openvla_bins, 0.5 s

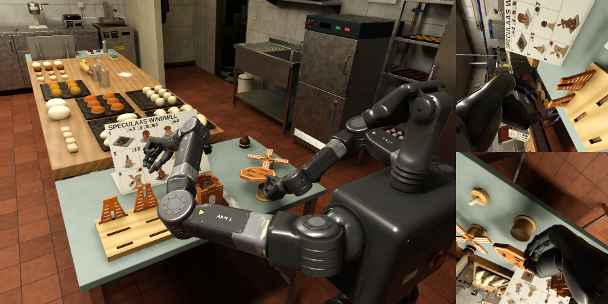R 158 113 1245, -42 -41 81, -5 90 43, 5, tips 15 34 125, 24 55 125, 6 54 125, -9 41 57, -21 40 52. L -267 51 1079, -61 79 3, 53 43 -73, 23, tips 15 -28 124, 23 -66 126, 7 -66 126, -10 -40 66, -21 -39 59. Base. Camera 812, 4 -88 -48

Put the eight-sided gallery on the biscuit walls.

97 106 122 139 59 105 0 128 128 128 128 128 128 128 128 128 128 129 127 128 129 127 128 128 128 128 128 128 60 128 128 128 128 128 128 128 128 128 128 128 128 128 128 128 128 128 128
